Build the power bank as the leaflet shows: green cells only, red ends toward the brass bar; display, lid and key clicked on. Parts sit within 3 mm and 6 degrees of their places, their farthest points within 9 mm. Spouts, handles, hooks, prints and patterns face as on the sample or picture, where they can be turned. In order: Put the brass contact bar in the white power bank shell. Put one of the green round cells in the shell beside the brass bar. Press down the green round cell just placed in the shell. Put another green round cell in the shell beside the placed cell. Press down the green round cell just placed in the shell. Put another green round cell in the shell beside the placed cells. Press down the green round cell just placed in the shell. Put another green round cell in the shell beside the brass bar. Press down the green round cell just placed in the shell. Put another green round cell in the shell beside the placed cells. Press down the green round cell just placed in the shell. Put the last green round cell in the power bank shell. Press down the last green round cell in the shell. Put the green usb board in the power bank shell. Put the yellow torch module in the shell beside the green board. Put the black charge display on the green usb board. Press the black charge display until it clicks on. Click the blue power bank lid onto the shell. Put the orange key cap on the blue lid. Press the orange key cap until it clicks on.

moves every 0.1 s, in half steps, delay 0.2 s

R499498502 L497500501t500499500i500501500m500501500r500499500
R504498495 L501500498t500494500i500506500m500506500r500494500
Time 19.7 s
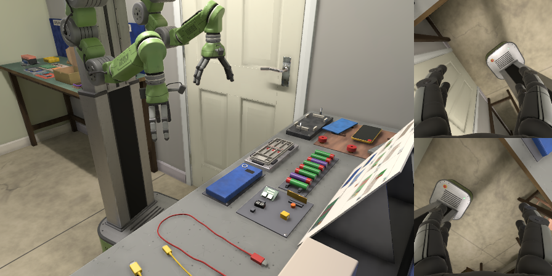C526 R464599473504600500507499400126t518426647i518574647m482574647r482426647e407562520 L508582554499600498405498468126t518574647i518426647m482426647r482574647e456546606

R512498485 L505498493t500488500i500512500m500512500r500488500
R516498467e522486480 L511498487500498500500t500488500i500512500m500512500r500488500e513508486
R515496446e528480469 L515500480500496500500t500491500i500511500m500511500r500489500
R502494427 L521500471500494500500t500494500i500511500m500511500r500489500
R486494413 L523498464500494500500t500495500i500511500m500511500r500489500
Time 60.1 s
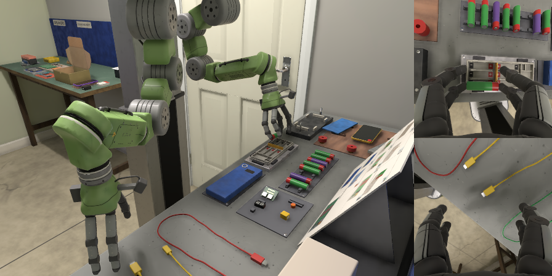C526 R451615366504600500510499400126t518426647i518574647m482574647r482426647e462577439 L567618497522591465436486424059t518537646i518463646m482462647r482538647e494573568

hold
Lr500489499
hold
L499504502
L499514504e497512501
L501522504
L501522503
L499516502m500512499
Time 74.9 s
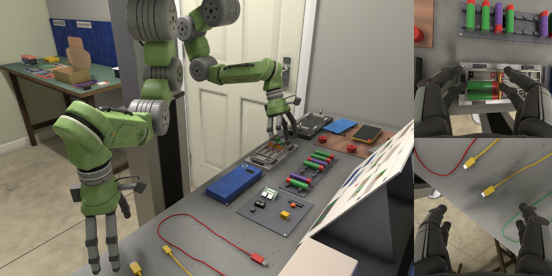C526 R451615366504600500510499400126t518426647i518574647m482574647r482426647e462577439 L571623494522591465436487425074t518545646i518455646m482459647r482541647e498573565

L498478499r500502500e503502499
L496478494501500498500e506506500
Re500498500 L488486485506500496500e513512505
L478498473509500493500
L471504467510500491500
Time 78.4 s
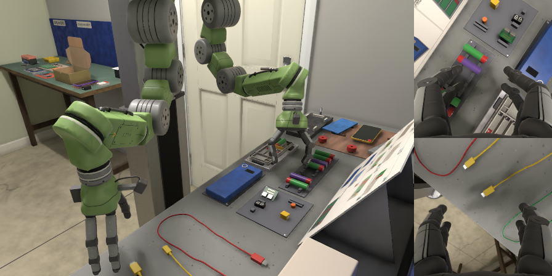C526 R451615366504600500510499400126t518426647i518574647m482574647r482426647e462576439 L564619447491592461402500521074t518545646i518455646m482455647r482545647e528578533

L502498458498538499500
L502498458500538500500
L501498460500536500500
L500498470498528499500
L500498483498520499500
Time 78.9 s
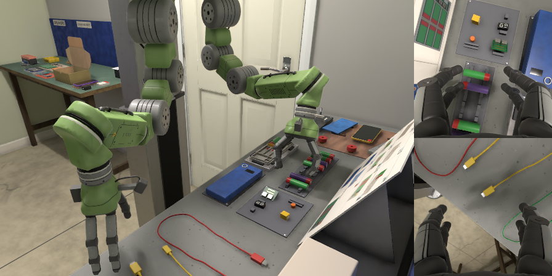C526 R451615366504600500510499400126t518426647i518574647m482574647r482426647e462576439 L564619435477591466416499555074t518545646i518455646m482455647r482545647e537573518

L498498493498510499500
hold
L499500502
hold
hold
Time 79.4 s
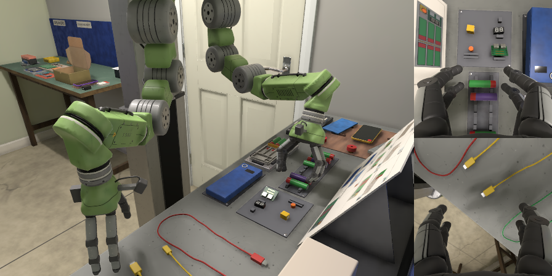C526 R451615366504600500510499400126t518426647i518574647m482574647r482426647e462576439 L564619431473591469424500565074t518545646i518455646m482455647r482545647e539572515

L501512504e500492500
L501524504
L499530504
L499530504
L499516504
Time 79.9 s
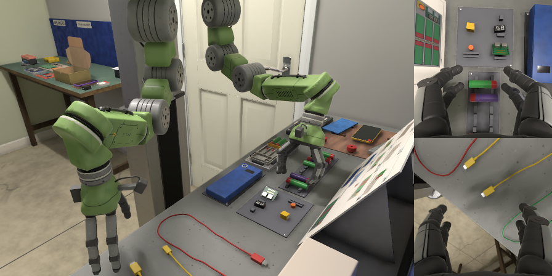C526 R451615366504600500510500400126t518426647i518574647m482574647r482426647e462576439 L564623431473591469424500565074t518545646i518455646m482455647r482545647e539572515

hold
hold
L499498502t500497500i500503500m500503500r500497500
Lt500495500i500505500m500505500r500495500
Lt500495500i500505500
Lt500495500i500505500m500505500r500495500
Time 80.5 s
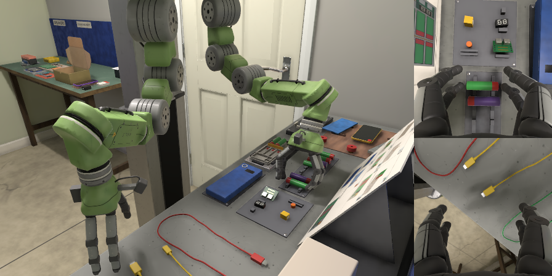C526 R451615366504600500510500400126t518426647i518574647m482574647r482426647e462576439 L564626431473591469424500565072t518544646i518456646m482456647r482544647e539573515

Lt500498500
Lt500495499i500508499m500508499r500492499
Lt500496500i500507500
L499486502t500495500i500507500m500508499r500492499
L499474504t500502501i500497501m500502500r500499500
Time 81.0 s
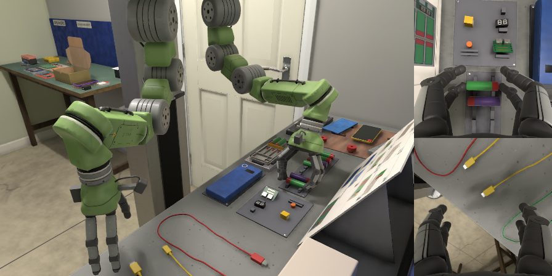C526 R451615366504600500510500400126t518426647i518574647m482574647r482426647e462576439 L564626431473591469424500565057t518537646i518464646m482461647r482539647e539573515

L499462508500496500500
L501456515499490502500t500503500r500498500
L505468529499478502500i500498500m500503500
L506486542501468503500
L508494549501464504500r500497500
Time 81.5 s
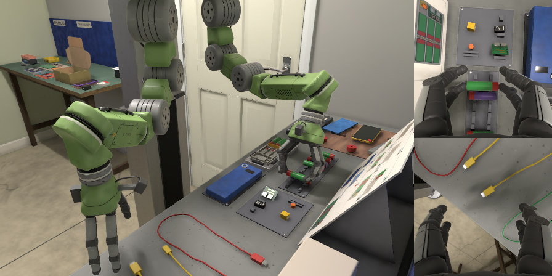C526 R451615366504600500510500400126t518426647i518574647m482574647r482426647e462576439 L565618433475591467420500560058t518537647i518463647m482461647r482539647e537571519

L508498551501462504500m500504500r500496500
L508500551499462504500
L508500551499462504500
L508500551501462504500m500505500r500495500
L509500554501462504500
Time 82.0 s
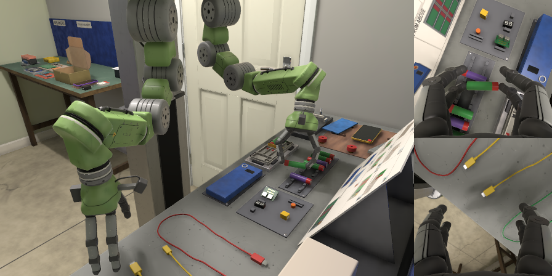C526 R451615366504600500510500400126t518426647i518574647m482574647r482426647e462576439 L567617446484590459404497529059t518537646i518463647m482461647r482539647e529574533

L507500553501462504500r500495499
L507500553501460504500
L509500554501460503500m500506499r500494499
L507500553499462502500
L507500553499462504500
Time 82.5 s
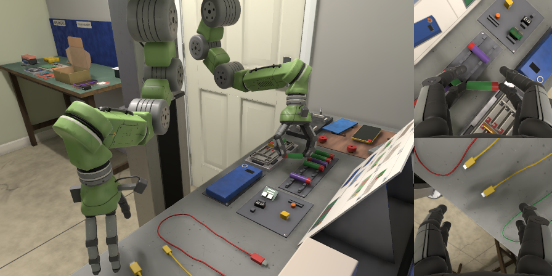C526 R451615366504600500510500400126t518426647i518574647m482574647r482426647e462576439 L570618460497590456401492492059t518537646i518463647m482461647r482539647e520575545

L507500553501462504500
L509500554501462504500r500494499
L509500554501462503500m500507499
L508502556501462503500r500493499
L506500555501462504500
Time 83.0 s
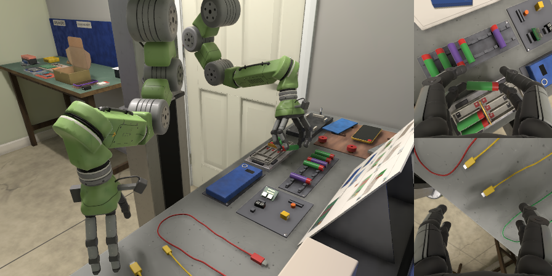C526 R451615366504600500510500400126t518426647i518574647m482574647r482426647e462576439 L572618474510590457410489457059t518537646i518463647m482461647r482539647e511574555

L506500555501462504500m500507499
L508500551499462502500
L505502542499470502500r500492500
L503500528501480503500m500508499
L501500515
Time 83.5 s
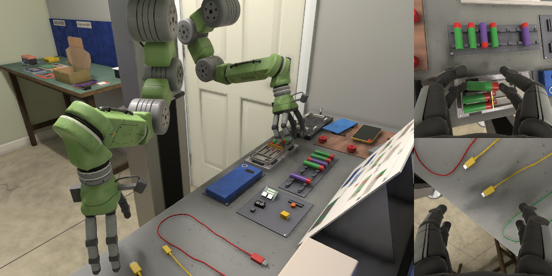C526 R451615366504600500510500400126t518426647i518574647m482574647r482426647e462576439 L575618488521590462431486429059t518537646i518463647m482462647r482539646e503572561

hold
L499500502500500500500
L499500502r500491499
hold
Lm500509499
L501500503r500491498e499488502
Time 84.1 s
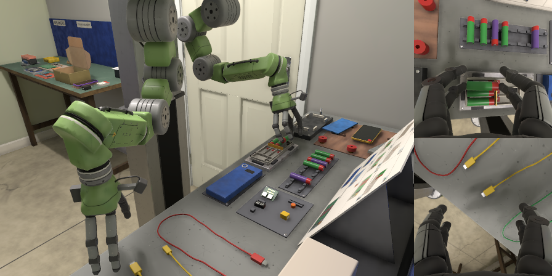C526 R451615366504600500510499400126t518426647i518574647m482574647r482426647e462576439 L575618491523590464436486425059t518537646i518463647m482462647r482539647e502572562

L501510503
L499520502
L499524502r500491499
L499520502r500490499
Lm500510499
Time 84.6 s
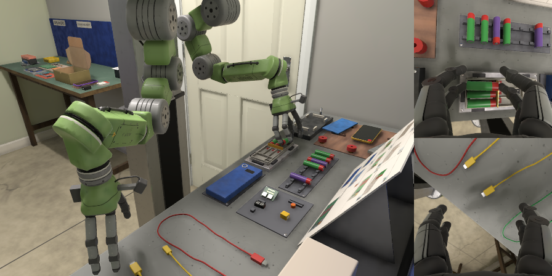C526 R451615366504600500510499400126t518426647i518574647m482574647r482426647e462576439 L575622491523590464436486425059t518537646i518463647m482462647r482538646e501571562

L499502502
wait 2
Lt500503500i500497500m500507499r500493499
Lt500508500i500492500m500502500r500498500
Lm500501500r500499500
Lm500499500r500501500
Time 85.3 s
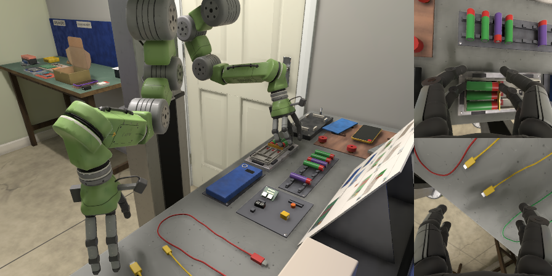C526 R451615366504600500510499400126t518426647i518574647m482574647r482426647e462576439 L575623491523590464436486425064t518540646i518460647m482461647r482539646e501571562

Lm500499500r500501500
Lm500498500r500502500
Lm500498500r500503500
Lm500496500r500505500
L499498502m500496500
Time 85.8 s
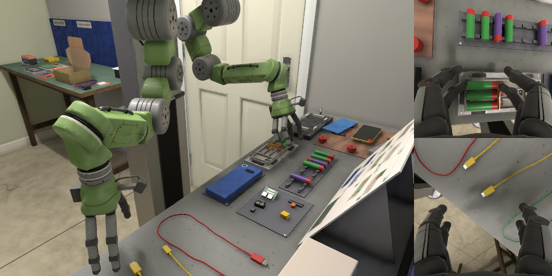C526 R451615366504600500510499400126t518426647i518574647m482574647r482426647e462576439 L575623491523590464436486425074t518545646i518455647m482459647r482541646e501571562

L499490502
L499480502e500500500
L496478499501500498500e504504501
L493480491503500497500e507506505
L482490479506500494500
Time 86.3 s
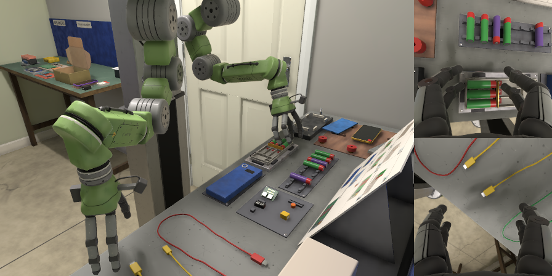C526 R451615366504600500510499400126t518426647i518574647m482574647r482426647e462576439 L574620491523590464436487425074t518545646i518455647m482456647r482544646e501572562

L473500469511500491500
L470506464512500489500
L473508469510500491500
L482512483506500494500
L491516495
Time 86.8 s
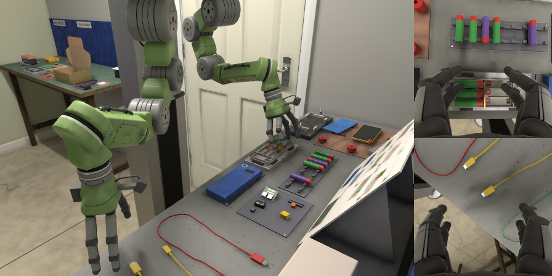C526 R451615366504600500510499400126t518426647i518574647m482574647r482426647e462576439 L568620483531591472435499424074t518545646i518455647m482455647r482545646e507572564

L496518501
L497516503
L498516506
hold
hold
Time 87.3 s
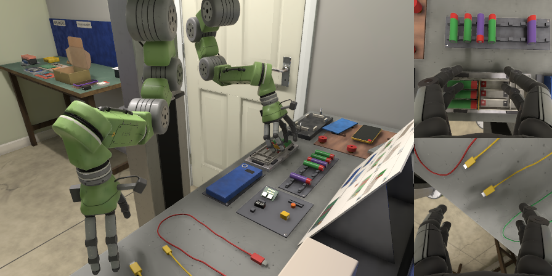C526 R451615367504600500510499400126t518426647i518574647m482574647r482426647e462576439 L567622482533591474435502424074t518545646i518455647m482454646r482545646e508573564

L501502504
L501490503m500501502e498504499
L504482499497504503500e500506494
Re500498500 L506480494497512501500m500501500e501510490
L511486487499522502500m500500499
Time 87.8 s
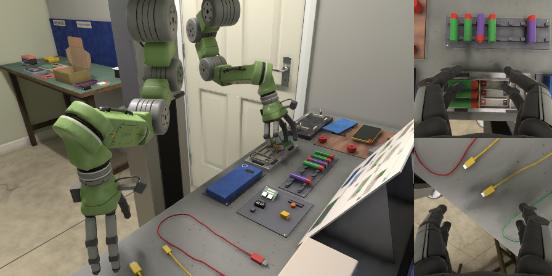C526 R451615366504600500510499400126t518426647i518574647m482574647r482426647e462576439 L568620482531591474434501425074t518545646i518455647m482455647r482545646e508573563

L513496481500532500500
L516498478500538500500
L518500479500538500500
L518500479500538500500
L515502480500540500500
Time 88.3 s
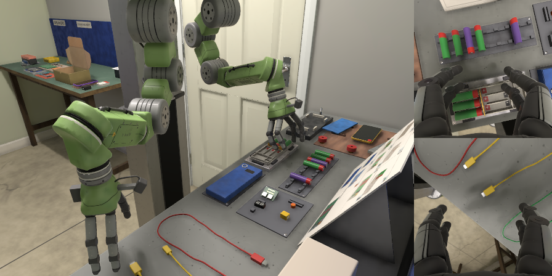C526 R451615366504600500510499400126t518426647i518574647m482574647r482426647e462576439 L571618476522591466415501447074t518545646i518455647m482455646r482545646e511575557

L515500480500540500500
L515500480500538500500
L515500480500538500500
L515500480500538500500
L515498480500538500500
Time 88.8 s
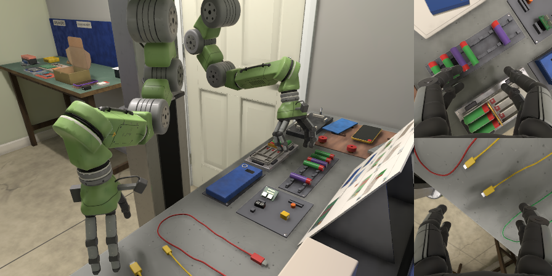C526 R451615366504600500510499400126t518426647i518574647m482574647r482426647e462576439 L575619469508592461402501481074t518545646i518455647m482455646r482545646e517576549

L515500482500538500500
L515500482500538500500
L515500482500540500500
L515498482500540500500
L515498482500538500500
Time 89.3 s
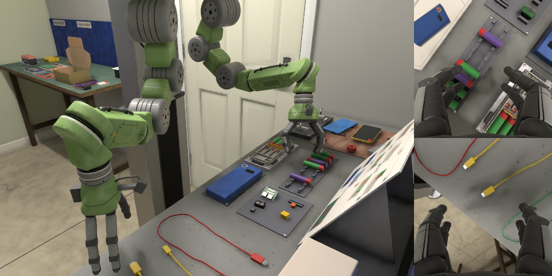C526 R451615366504600500510499400126t518426647i518574647m482574647r482426647e462576439 L579619464493592461402501518074t518545646i518455647m482455646r482545646e527575540

L515500482502538501500
L515500482500538500500
L517500482500538500500
L516500484500536500500
L510498489500528500500
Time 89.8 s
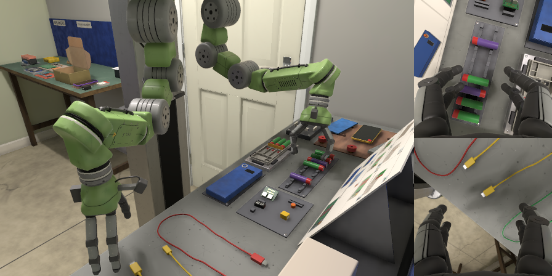C526 R451615366504600500510499400126t518426647i518574647m482574647r482426647e462576439 L583619458479592467415500552074t518545646i518455647m482455646r482545646e539572530

L506498494500518500500
L503498497500510500500
hold
hold
hold
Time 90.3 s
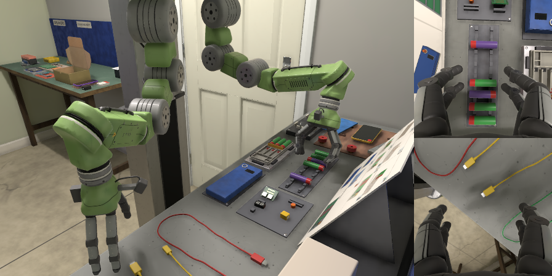C526 R451615366504600500510499400126t518426647i518574647m482574647r482426647e462576439 L585619456474592471424499565074t518545646i518455647m482455646r482545646e544569525

hold
L499514504e497496501
L499526504
L499530502
L497528501499500497500
L499518502
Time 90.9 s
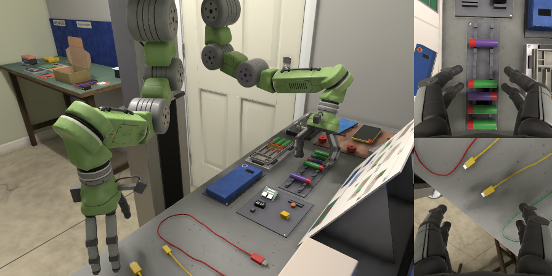C526 R451615366504600500510500400126t518426647i518574647m482574647r482426647e462576439 L585624456474592471424499565074t518545646i518455647m482455646r482545646e544570526

L499506504
hold
hold
Lt500497500i500503500m500503500r500497500
Lt500495500i500505500m500505500r500495500
Lt500495500m500505500r500495500
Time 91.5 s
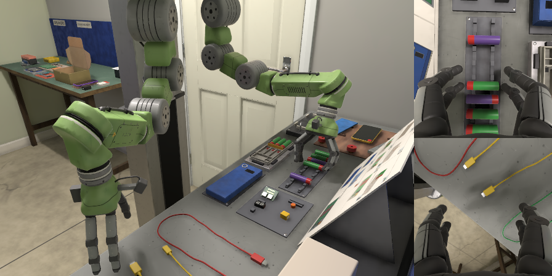C526 R451615366504600500510500400126t518426647i518574647m482574647r482426647e462576439 L584626456475592470424500565074t518545646i518455647m482455646r482544646e543571526

Lt500495500i500505500m500505500r500495500
Lt500498500
Lt500495499i500507499m500508499r500492499
Li500506499
Lt500495499i500507499m500508499r500492499
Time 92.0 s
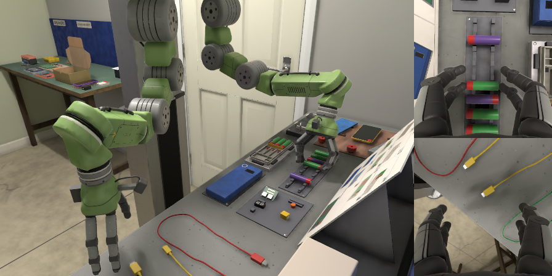C526 R451615366504600500510500400126t518426647i518574647m482574647r482426647e462576439 L584626456475592470424500565060t518538646i518462647m482461646r482539646e543571526

L499496502t500501501i500498501m500502501r500499501
L499488502
L499478502
L497464503500496500500i500498500m500503500r500497500
L494456506500492500500
